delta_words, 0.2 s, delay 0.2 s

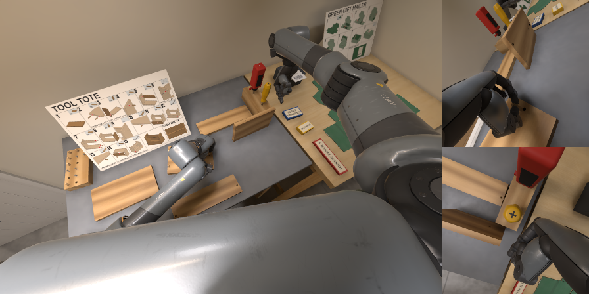R 265 540 509, 12 52 -84, -9 85 51, 0, tips 23 44 80, 24 47 124, 6 44 75, -13 40 67. L -57 655 316, 0 100 5, -43 4 -90, 0, tips 17 -35 107, 25 -54 109, 6 -45 64, -14 -43 56. Base. Head -9 62. Camera 698, 0 89 46, 100 0 0

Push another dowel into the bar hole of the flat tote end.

R right 0t501500500i500500500m500500500r500500500 L right 3 down 4 tipaway 3t501497499i500504497m500500501r500500500 B500500500
